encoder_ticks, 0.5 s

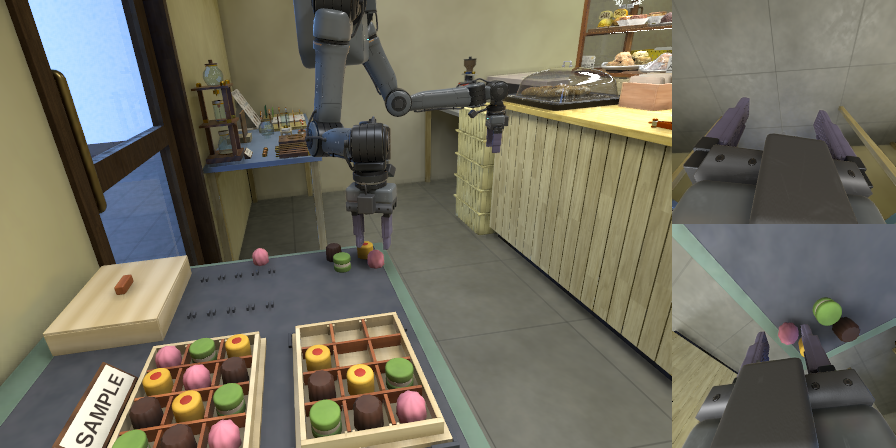R joints -12 -6 60 113 33 -104 10, 122 -562 999, 0 -2 -100, -98 21 0, 48. L joints 19 2 4 78 1 -97 -5, 542 286 990, 0 0 -100, 0 -100 0, 94. Torso joints 651. Base. Camera 179 -1330 1369, -16 91 -39, 99 14 -8
1906,1984,2735,3338,2425,867,2157,48,2266,2065,2093,2937,2061,941,1988,94,651,0,0,2048

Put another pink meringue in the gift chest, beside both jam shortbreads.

1891,1948,2716,3372,2420,870,2155,48,2266,2066,2093,2937,2060,940,1987,94,651,0,0,2048
